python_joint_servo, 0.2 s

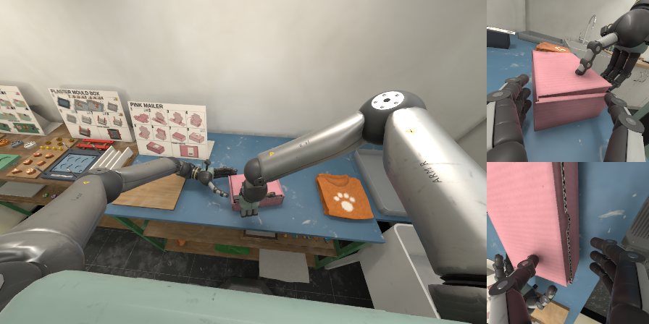R joints 98 4 -124 109 -51 -22 -5, 463 34 901, 31 13 -94, -91 -25 -33, 82, tips 0 -57 145, 23 43 147, 0 44 147, -23 44 147. L joints 58 35 -97 52 -24 74 130, 549 118 896, -14 -98 -15, -98 12 17, 119, tips 0 69 145, 23 -68 147, 0 -68 147, -23 -68 146. Torso joints 816. Base. Head 6 49. Camera 133 10 1540, 65 7 -76, 10 -99 0
right.servo_j([1.704, 0.068, -2.171, 1.899, -0.898, -0.387, -0.084])
right.gripper.move(0.082)
right.move_thumb(0.000, -0.057, 0.145)
right.move_index(0.023, 0.043, 0.147)
right.move_middle(0.000, 0.044, 0.147)
right.move_ring(-0.023, 0.044, 0.147)
left.servo_j([1.008, 0.619, -1.685, 0.911, -0.423, 1.285, 2.268])
left.gripper.move(0.119)
left.move_thumb(0.000, 0.069, 0.145)
left.move_index(0.023, -0.068, 0.147)
left.move_middle(0.000, -0.068, 0.147)
left.move_ring(-0.023, -0.068, 0.146)
torso.move(0.816)
base.move(0.000, 0.000, 0.000)
head.move(0.104, 0.854)

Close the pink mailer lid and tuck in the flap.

right.servo_j([1.689, 0.067, -2.181, 1.887, -0.887, -0.396, -0.096])
right.gripper.move(0.083)
right.move_thumb(0.000, -0.056, 0.146)
right.move_index(0.023, 0.044, 0.147)
left.servo_j([1.008, 0.618, -1.685, 0.910, -0.423, 1.286, 2.268])
left.gripper.move(0.120)
head.move(0.107, 0.854)
